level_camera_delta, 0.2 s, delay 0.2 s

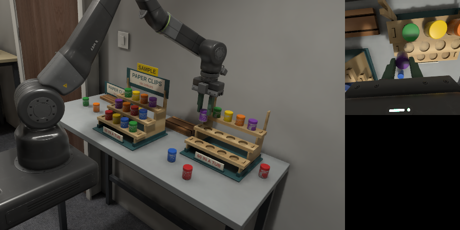R 155 367 958, -1 100 0, 78 1 -63, 32. Base. Camera 1358, 3 38 92, 100 -9 0

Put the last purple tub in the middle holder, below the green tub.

R526522495500500499497
